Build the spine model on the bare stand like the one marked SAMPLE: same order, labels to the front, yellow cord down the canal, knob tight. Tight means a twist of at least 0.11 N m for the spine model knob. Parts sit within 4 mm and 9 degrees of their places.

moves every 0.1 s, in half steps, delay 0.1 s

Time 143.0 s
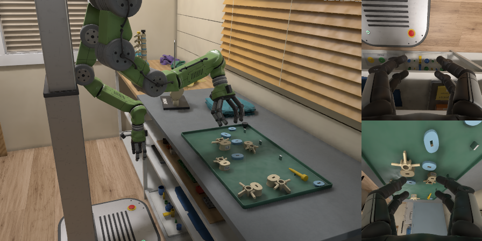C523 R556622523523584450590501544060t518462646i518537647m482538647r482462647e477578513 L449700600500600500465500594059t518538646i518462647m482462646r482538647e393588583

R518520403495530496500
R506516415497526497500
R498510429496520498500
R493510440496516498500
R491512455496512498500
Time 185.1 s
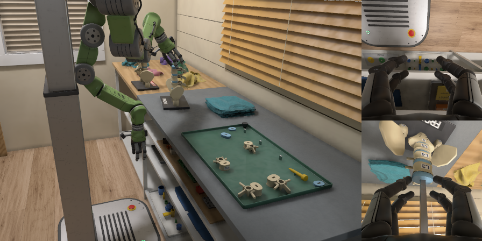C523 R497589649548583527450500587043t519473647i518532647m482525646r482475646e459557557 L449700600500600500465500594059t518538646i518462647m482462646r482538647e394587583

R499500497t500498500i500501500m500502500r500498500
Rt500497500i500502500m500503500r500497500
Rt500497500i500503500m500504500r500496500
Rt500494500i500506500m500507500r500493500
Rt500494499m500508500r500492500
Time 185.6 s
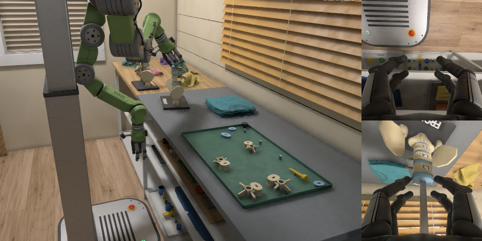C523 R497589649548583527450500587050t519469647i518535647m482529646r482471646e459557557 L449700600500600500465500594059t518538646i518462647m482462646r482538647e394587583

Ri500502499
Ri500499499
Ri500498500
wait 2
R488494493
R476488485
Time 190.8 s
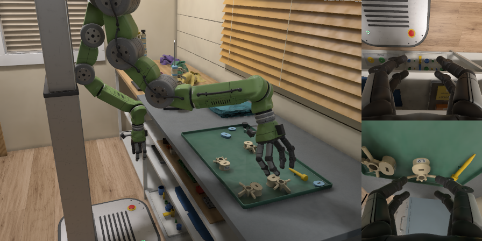C523 R580628453529588463579500561056t519464646i518536647m482536646r482464646e487579491 L449700600500600500465500594059t518538646i518462647m482462646r482538647e394587583

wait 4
R498498504
R498498505
R497498503
hold
hold
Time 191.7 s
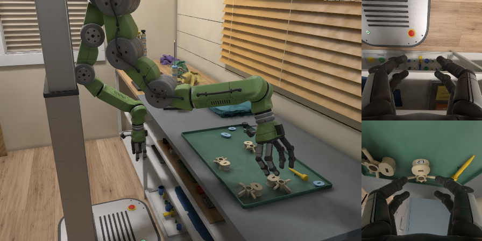C523 R580628453529588463579500561056t519464646i518536647m482536646r482464646e487579492 L449700600500600500465500594059t518538646i518462647m482462647r482538647e394587583

R497508501
R497518501
R497530501
R497536501t500502500i500497499m500497500r500503500
R497530501t500508500i500491499m500492500r500508500
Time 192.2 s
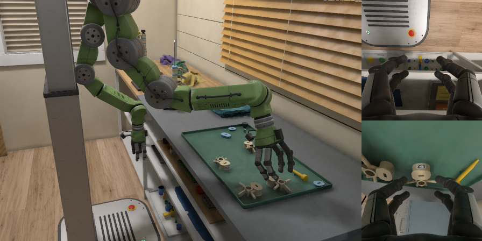C523 R580634453529588463579500561055t519464646i518535647m482536646r482464646e486580492 L449700600500600500465500594059t518538646i518462647m482462646r482538647e394587583

R498518499t500512500i500488500m500488500r500512500
Rt500503500i500496500m500496500r500504500
R497500501t500512497i500481495m500481495r500519495
Rt500523491i500465485m500468486r500532486
Rt500532486i500456477m500459478r500541478
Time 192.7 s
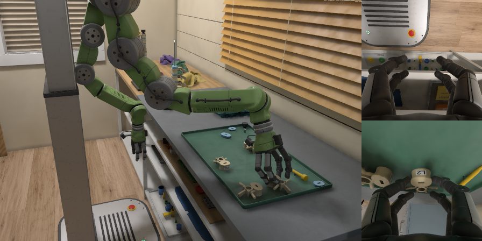C523 R580636453529588463579500561038t519472646i518526646m482514642r482486642e486580492 L449700600500600500465500594059t518538646i518462647m482462646r482538647e394587583

Ri500458478m500472484r500528484
Rt499533486i500457478m500481491r500519491
R498496499t499529489i500461482m500486494r500514494
R498488499t499527490i500462483m500487495r500513495
R497476503t500525492i500465486m500490496r500510496
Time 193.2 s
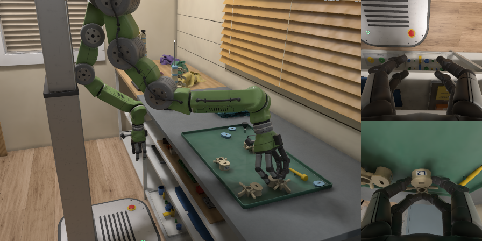C523 R580636453529588463579500561036t518474646i518526646m482505640r482495639e486580492 L449700600500600500465500594059t518538646i518462647m482462646r482538647e394587583

R496458514t500522493i500469488m500493497r500507497
R499444528499496502500t500519494i500472490m500496498r500504498
R497436551499490502500t500516495i500476492m500499500r500501500
R497432577497486503500t500514496i500479494m500502501r500498501
R494432598497484503500t500513497i500481495m500504502r500496502
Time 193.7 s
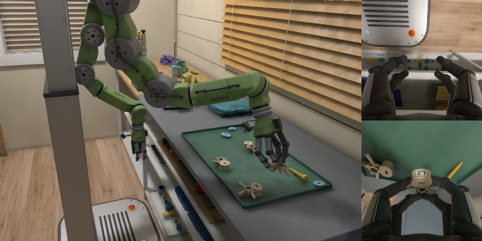C523 R580622464530588464575501566037t518473646i518527646m482507641r482493641e485579495 L449700600500600500465500594059t518538646i518462647m482462646r482538647e394587583

R492434612498482504500t500512497i500482495m500504502r500496502e493482530 Le501500498
R490436618498480504500t500511497i499484496m500504502r500495502
R488438617498480504500t500510498i499485497m500505502r500495502
R487438619498480504500t500509498i499487497r500495501
R486438618497480503500i499487497m500504501
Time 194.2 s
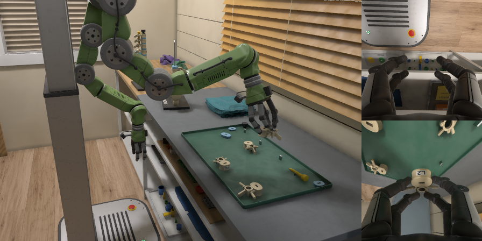C523 R577604497535588468561505579038t518473647i518527647m482513644r482486644e484574503 L449700600500600500465500594059t518538646i518462647m482462647r482538647e394587583

R484436617497480501500i499487497
R479436618499480502500i499486496m500501500
R477438619499480502500t500511497i499484495m500498499r500503499
R475440618499480502500t500512497i499482495m500496499r500504499
R473440617500480500500t500513496i499481494m500495498r500505498
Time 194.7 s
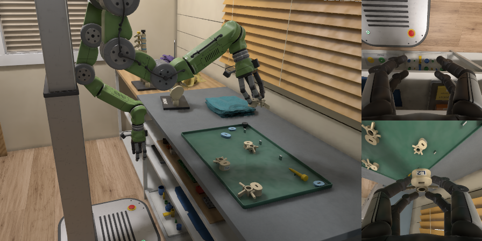C523 R571587528540588473546507589038t518473647i518527647m482513643r482487643e485568513 L449700600500600500465500594059t518538646i518462647m482462647r482538647e394587583

R470442618500480500500i499481494r500503499
R467444616500480500500t500512497i499483495m500499500r500501500
R464444617502482501500t501511497i498484496m500502501r500498501
R460446616502482501500t501510497i498485496m500503501r500497501
R457446612500482500500i498486496m500504501r500496501e495452550 Le501500498
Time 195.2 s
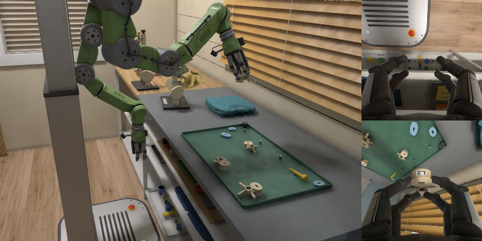C523 R563574557543588479532507595038t519473647i518527647m482512643r482488643e486559526 L449700600500600500465500594059t518538646i518462647m482462647r482538647e394587583

R454448611500482500500t500509498i498487496r500497501
R449450611502482501500t499510497i498485496m500501500r500499500
R445454611504484500500t499512497i498482495m500497499r500503499
R442456608504484500500t500513496i498481494m500495498r500505498
R438456606503484499500t500514496i498480494m500495498r500505499
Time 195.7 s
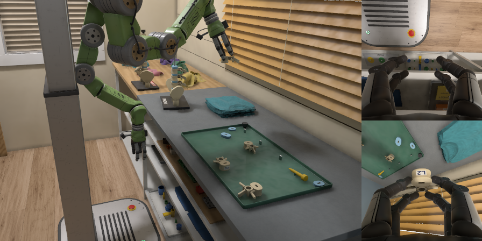C523 R550562587546588487517506598038t518473647i518527647m482512643r482488643e483547541 L449700600500600500465500594059t518538646i518462647m482462647r482538647e394587583

R435458605502484501500t500513496i498481494m500497499r500503499
R431460603504484502500t500512497i498482495m500500501r500500501
R426460601504484500500t500511497i498483495m500503501r500497501
R422462599504484500500t500510498i498485496m500504502r500496502
R419464596504484500500t500508498i498487497m500505502r500495502
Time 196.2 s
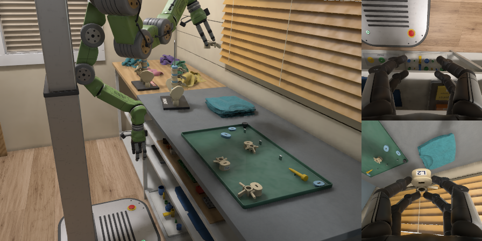C523 R531552615547588494503505600038t519473647i518527647m482512643r482488643e477535557 L449700600500600500465500594059t518538646i518462647m482462646r482538647e394587583

R422466588504486500500i498488497m500505501r500495501
R427470577504488500500i498488497e467464545
R435476563504490502500i498488497e471468536
R443480551504490502500t500511497i498484496m500497499r500503499e474476530
R451484542504492502500t500515495i498478493m500491497r500509497e478482525
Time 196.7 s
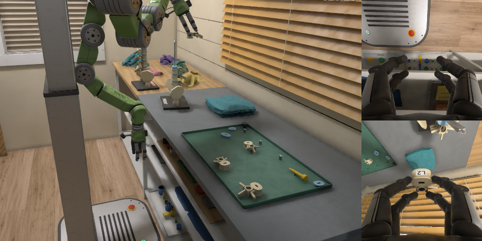C523 R513545635547588501493503600038t519473647i518527647m482516644r482484644e469526568 L449700600500600500465500594059t518538646i518462647m482462646r482538647e394587583

R458486536504494500500t500517495i498476492m500489496r500511496e480484522
R460488533504494500500t500516495i498477492m500492497r500508497e481484518
R459488530504494502500t500514496i498479494m500499500r500501500e482482516
R461488529502494501500t500511497i498483495m500505502r500495502
R465490526502494501500t500508498i498487496m500508503r500492503
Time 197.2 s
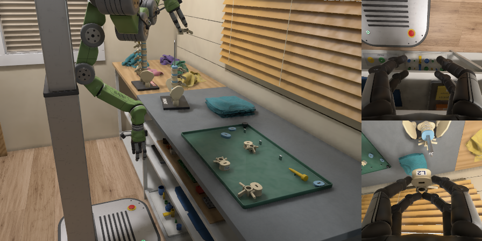C523 R502542645547588505488501599038t519473647i518527647m482508641r482492642e464521573 L449700600500600500465500594059t518538646i518462647m482462647r482538647e394587583

R472498520t500507498i498489497m500510503r500490503
R481502514502496501500t500506499i498490498
R489508506t500509498i498486497m500501501r500499501
R496510500t500514496i498481494m500493498r500507498
R497508497t500518494i498475491m500486495r500513495
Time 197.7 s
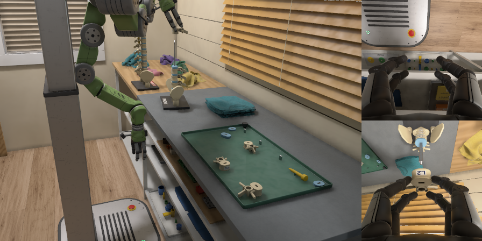C523 R498543649546588506485501599038t519473647i518527647m482515644r482485644e461520575 L449700600500600500465500594059t518538646i518462647m482462647r482538647e394587583

R500504496t500517495i498477492m500490496r500510496
Rt500514496i498480494m500498499r500503499
Rt500511497i498484495m500506502r500495502
Rt500508498i498487497m500509503r500491503
Rt500507498i498490497m500510503r500490503
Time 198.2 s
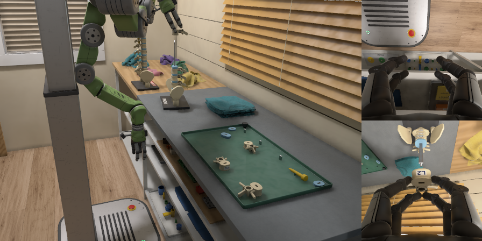C523 R498544649546588507485500599038t519473647i518527647m482511642r482489643e461521575 L449700600500600500465500594059t518538646i518462647m482462646r482538647e394587583

Ri498490497
Rt500510497i498486496m500499500r500500501
Rt500514496i498480494m500491497r500508497
Rt500519494i498472490m500484494r500516494
Ri498473490m500487495r500513494
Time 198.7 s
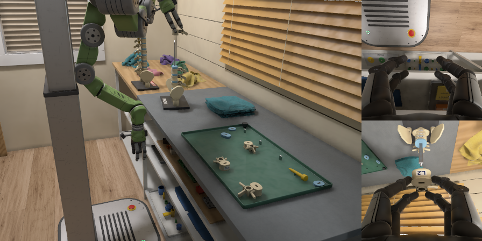C523 R498544649546588507485500599037t519473647i518526647m482509642r482490642e462521575 L449700600500600500465500594059t518538646i518462647m482462647r482538647e394587583

Rt500517495i498476492m500496498r500505498
Rt500513496i498481494m500504501r500497501
Rt500510497i498485496m500507503r500493503
R498498495t500508498i497488497m500509504r500491504
R499498493t500507498i497489497m500508503r500492503
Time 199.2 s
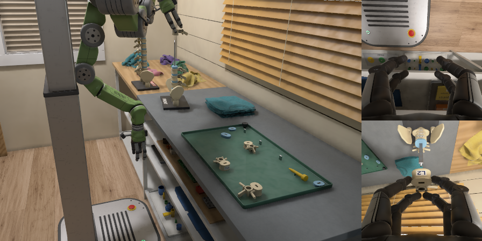C523 R498544649546588507485500599038t519473647i518527647m482512643r482488643e462521575 L449700600500600500465500594059t518538646i518462647m482462646r482538647e394587583

Rt500509498i497487497m500503501r500497501
Rt500512497i498484496m500497499r500503499
Rt500515496i498480494m500492497r500508497
Ri498479493m500492497r500508497
R497504497502500496500t500513497i498480494m500496499r500503499
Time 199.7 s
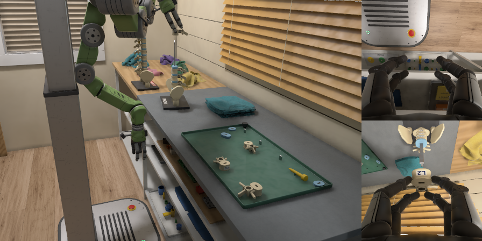C523 R498544648546588507485500599037t519473647i518527647m482510642r482491642e462521575 L449700600500600500465500594059t518538646i518462647m482462646r482538647e394587583

R495514496501500492500t500511497i498483495m500502501r500497501
R493524497501500492500t500508498i498487497m500507503r500493503
R495528498501500494500t500507499i498490498m500509503r500491503
R496524498t500505499i498491498m500509502r500492502
R497516497501500498500i498492498r500494501
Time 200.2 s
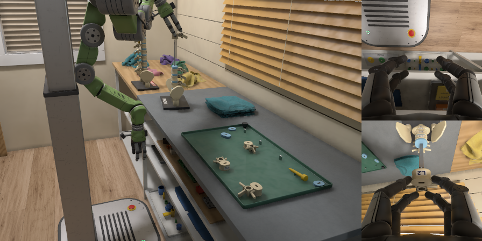C523 R497550649551586507485501599039t519472647i518527647m482516645r482483645e460528574 L449700600500600500465500594059t518538646i518462647m482462647r482538647e394587583

R499508497i498491498
Rt500509497i498487496m500497499r500503499
Rt500514496i498481494m500490497r500510497
Rt500517495i498476492m500485495r500515495
Ri498475491r500512495
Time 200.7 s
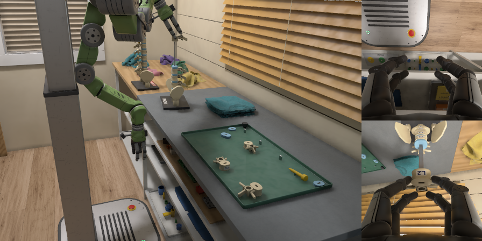C523 R497551649551586508485500599037t519473647i518527647m482511642r482489643e459529573 L449700600500600500465500594059t518538646i518462647m482462647r482538647e394587583

Rt499515495i498478493m500495498r500504498
Rt499511497i498483495m500505502r500495502
Rt500509497i498487496m500508503r500492503
Rt500507499i498489498m500510504r500490504
R497500497t500505499i498492498m500510503r500491503
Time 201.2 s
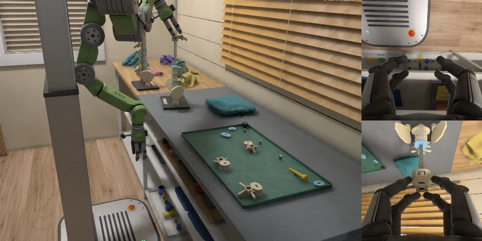C523 R497551649551586508485500599038t519473647i518527647m482515644r482485644e459529573 L449700600500600500465500594059t518538646i518462647m482462647r482538647e394587583

R497506497t500508498i498489497m500503501r500497501
R500520496t500509497i498487496m500499499r500501499
R500538496t500512497i498484496m500494498r500506498
R500558496t500514496i498481494m500492497r500508497
R499574497t500515496i498478493m500491497r500509497
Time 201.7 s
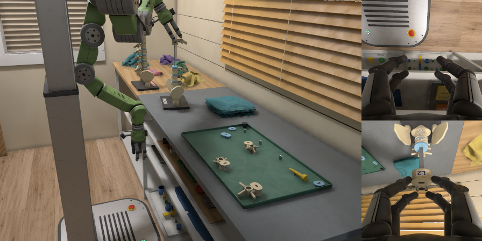C523 R497559648551586507485500599038t519473647i518527647m482513643r482487643e459534572 L449700600500600500465500594059t518538646i518462647m482462646r482538647e394587583

R499582497t500514496i498479493m500495498r500505498
R499584497t500512496i498482494m500500501r500500501
R500578496t500509497i498486496m500506502r500494502
R500566496t500507498i498489497m500508503r500492503
R499548497t500506499i498491498m500509503r500491503
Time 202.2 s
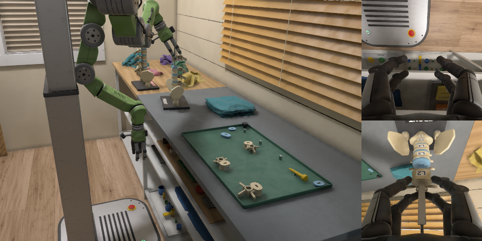C523 R497580648551586507485500599038t519473647i518527647m482513643r482487643e459546569 L449700600500600500465500594059t518538646i518462647m482462646r482538647e394587583

R499528497t500508498i498489497m500504501r500496501
R499510497t500504499i499494499m500499500r500501500
Rt500501500i500499500m500496499r500504499
Rt500499500i500501500m500497499r500503499
Rt500498500i500501500m500500499r500500499
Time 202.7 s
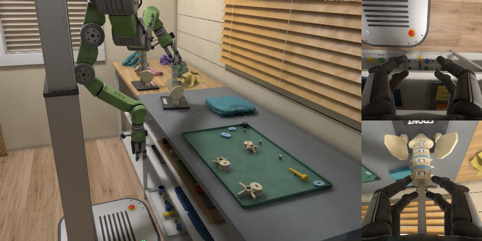C523 R497584648551586508485500599040t519472647i518528647m482514644r482486644e459548569 L449700600500600500465500594059t518538646i518462647m482462646r482538647e394587583

Rt500498500i500502500m500502500r500498500
Rt500497500i500503500m500503500r500497500
Rt500493500i500508500m500515502r500485502
R499498497t500495500i500506500m500516502r500484502
Rt500498500i500503500m500515502r500485502
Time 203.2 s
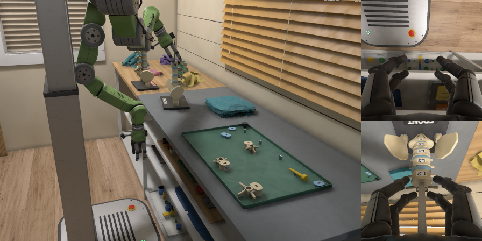C523 R497584648551586508485500599054t519465647i518535647m482528646r482472646e459548569 L449700600500600500465500594059t518538646i518462647m482462646r482538647e394587583

hold
Rm500504501r500496501
hold
hold
Rm500501500r500499500
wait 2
R487496494
R471492492
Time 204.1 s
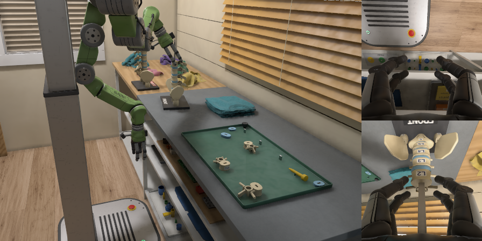C523 R497584648551586508485500599053t519466647i518535647m482534647r482466647e459548568 L449700600500600500465500594059t518538646i518462647m482462646r482538647e394587583

R446488489
R430484485t499504500i500497500m500497500r500503500
R430484471496496500500t500505499i500494499m500494499r500506499
R442484453492494503500t500515496i500478495m500479495r500521495
R476488431487488505500t500503499i500496499m500497499r500503499
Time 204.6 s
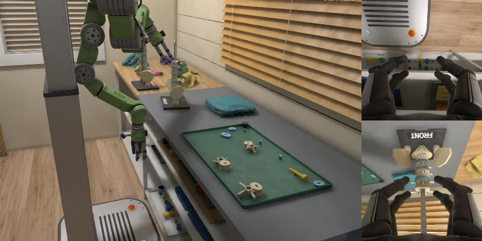C523 R482581644551586507483501599045t519470646i518531646m482530646r482470646e452551564 L449700600500600500465500594059t518538646i518462647m482462646r482538647e394587583

R511492411482484507500t500497501i500503501m500503501r500497501
R542498394476478511500e528510431 Le500502500
R557504383472474514500e534492417 Le499502502
R563508377471470516500e535478406 Le498500499
R560510378470468518500e530472406 Le499500502
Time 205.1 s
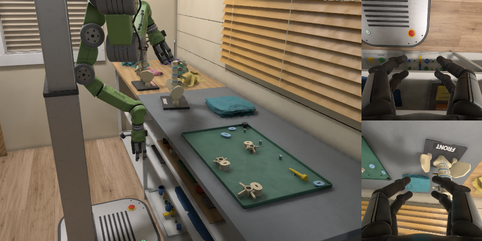C523 R490581615540591501460517590045t519469647i518530647m482530646r482470646e458553544 L449700600500600500465500594059t518538646i518462647m482462646r482538647e394587583

R551514389472468518500e524476421 Le500500500
R543514407476470516500e517488440
R531512433482478512500
R521510457485486509500
R509506480491492505500
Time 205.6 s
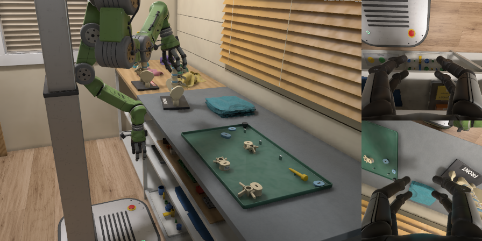C523 R500584594529595492438525574045t519469647i518530647m482530646r482470646e462550529 L449700600500600500465500594059t518538646i518462647m482462647r482538647e394587583

hold
hold
R499498497
hold
R501510498e500510500 L500510500e498512499
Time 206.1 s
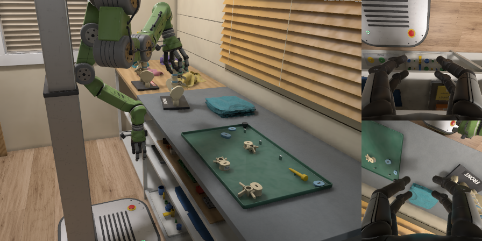C523 R500584593529595491437526573045t519469647i518530647m482530646r482470646e462550529 L449700600500600500465500594059t518538646i518462647m482462646r482538647e394587583

R501526498e500528500 L500526500e498530499
R499542497e500542500 L499540497e500542500
R499546497e500546500 L499546497e504544502
R499548497e500546500 L500548500e504544502
R501540498e500540500 L500540500e498542499
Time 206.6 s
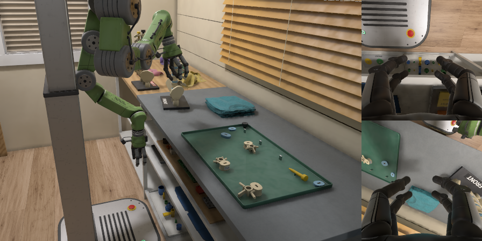C523 R500595593529595491437526573045t519469647i518530647m482530646r482470646e462560528 L449711600500600500465500594059t518538646i518462647m482462646r482538647e395596583

R499524497e501526503 L500522500e495532498
R498506499 L499506497
R498498499
hold
hold
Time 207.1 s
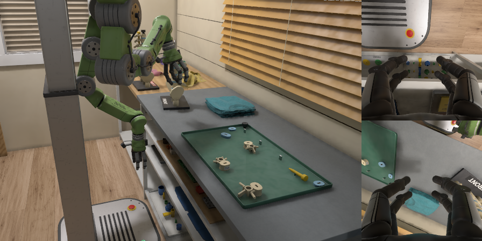C523 R500598593529595491437526573045t519469647i518530647m482530646r482470646e462563529 L449714600500600500465500594059t518538646i518462647m482462646r482538647e394600583

L500500500
R502502495499498502500
R508508486498492505500
R518516473495482511500
R530526461491472516500
R540536448490462522500e517514475
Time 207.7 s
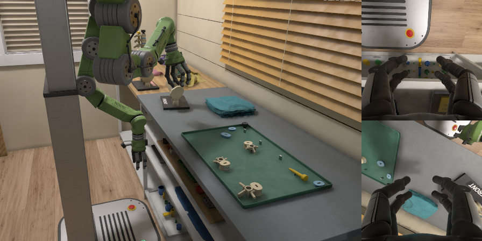C523 R504601588523597491426524563045t519469647i518530647m482530646r482470646e464564526 L449714600500600500465500594059t518538646i518462647m482462646r482538647e394600583

R547544438490452528500e521512472
R550546435493446532500e523512473
R552546435496442533500e526512476
R550546437503440532500e526512476
R551542439511440531500
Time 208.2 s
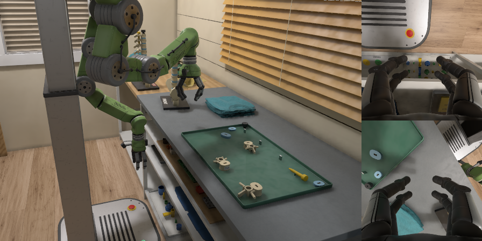C523 R516613572499600492402500519045t519469647i518530647m482530646r482470646e470568519 L449714600500600500465500594059t518538646i518462647m482462646r482538647e393601583

R552538442517442527500
R554536447522444525500
R555534450525446522500
R559528449531448518500
R561524450536452512500
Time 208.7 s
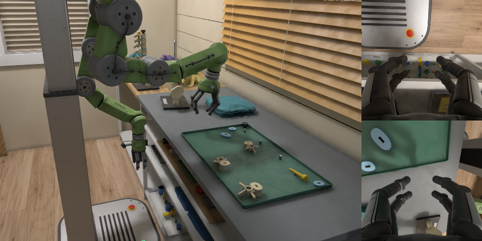C523 R531623559476597506408479466045t519469647i518530647m482530646r482470646e480567514 L449714600500600500465500594059t518538646i518462647m482462647r482538647e393601583

R563522451539456506500
R560520452538458503500
R558516453535464500500
R550514461531472498500
R536514472524480495500
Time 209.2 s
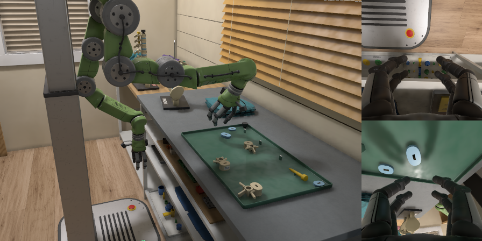C523 R546628547466590527427493432045t519469647i518530647m482530646r482470646e494567509 L449714600500600500465500594059t518538646i518462647m482462647r482538647e393601583

R523514482515488496500
R511512490508494497500
R504506495
hold
hold
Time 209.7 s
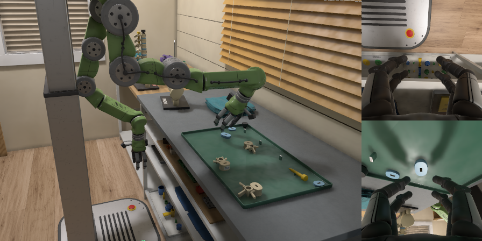C523 R550631545465588532432500427045t519469647i518530647m482530646r482470646e497567508 L449714600500600500465500594059t518538646i518462647m482462647r482538647e393601583

hold
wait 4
R497500503
hold
hold
hold
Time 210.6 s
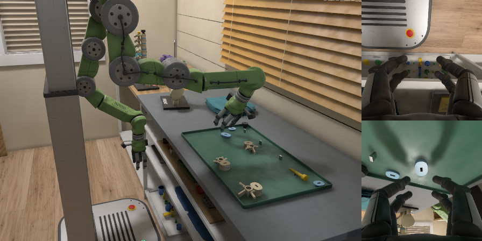C523 R550631545466588532432500427045t519469647i518530647m482530646r482470646e496567508 L449714600500600500465500594059t518538646i518462647m482462647r482538647e393601583

R498508499500496500500
R497520501
R497532501500496500500
R499538502501496498500t500503500i500497500m500498500r500502500
R497530501t500505500i500495500m500495500r500505500
R498518499t500505500i500495500
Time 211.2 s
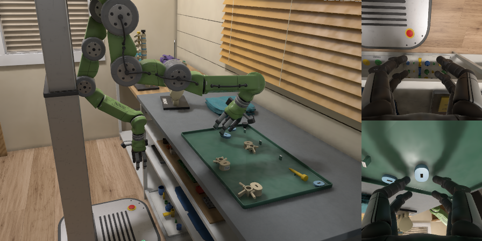C523 R549638546464588531434500425042t519471647i518529647m482529646r482471646e498570509 L449714600500600500465500594059t518538646i518462647m482462646r482538647e393601583

Rt500505500i500495500m500495500r500505500
Rt500505500m500495500r500504500
R498506499t500505500i500495500r500504500
Ri500495500m500497500r500504500
Ri500495500m500498500
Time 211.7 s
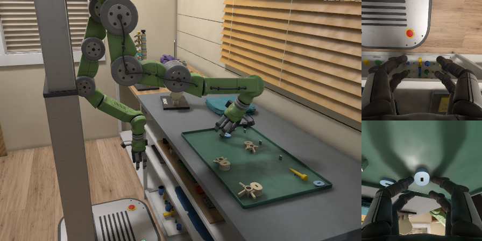C523 R549639546465588531434500425032t518478647i518526647m482522646r482478646e498570509 L449714600500600500465500594059t518538646i518462647m482462647r482538647e394601583

Ri500495500
Rt500502500i500498500
Rt500508497i500489497m500490497r500510497
Rt500514494i500480493m500482493r500518493
Rt500514495i500479493m500482493r500518493
Rt500511497i500483495m500491497r500509497
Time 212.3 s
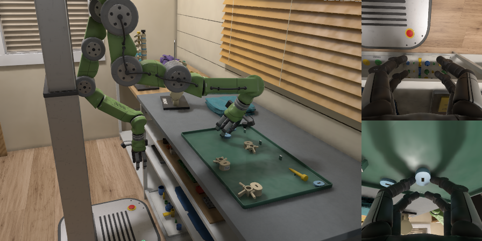C523 R549639545465588531434500425026t518482646i518524646m482507641r482494641e498570509 L449714600500600500465500594059t518538646i518462647m482462647r482538647e393601583

Rt500508498i500487497m500501501r500499501
Rt500505499i500490499m500505503r500495503
Rt500503499i500492499m500506503r500493503
Rt500502499i500494499m500507502r500493502
R496504498t500502500i500496500m500507502r500493502
R496496498t500502500i500497500
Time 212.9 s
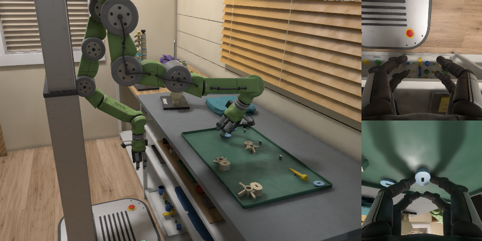C523 R550639545465589531434500425028t518480646i518524646m482513645r482487644e498570509 L449714600500600500465500594059t518538646i518462647m482462646r482538647e393601583

R497482501t500502500i500498500m500504501r500496501
R494458508500502500500r500497501
R488436519496504498500t500502499
R478418536493506497500t500501499m500502500
R472408553491510496500i500498499r500499500
